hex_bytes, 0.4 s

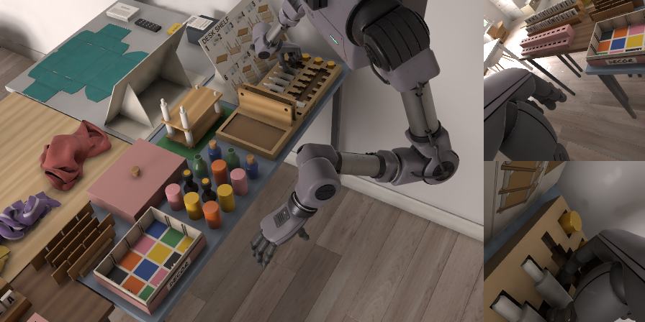R 74 1338 1662, 28 90 -34, 58 12 81, 14, tips 15 26 124, 22 67 126, 5 43 75, -11 40 66, -27 38 59. L -7 1055 671, 8 100 -4, 97 -7 23, 96, tips 15 12 123, 26 -105 124, 5 -106 125, -16 -106 122, -40 -102 103. Base. Camera 1377, -7 75 66, 100 9 0

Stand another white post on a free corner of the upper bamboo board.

800800800800800800FFF80A83E7FB7F47A47F1800800800800800800800800800800800800800800800000800800800800800800800800800800800800800800800800800800
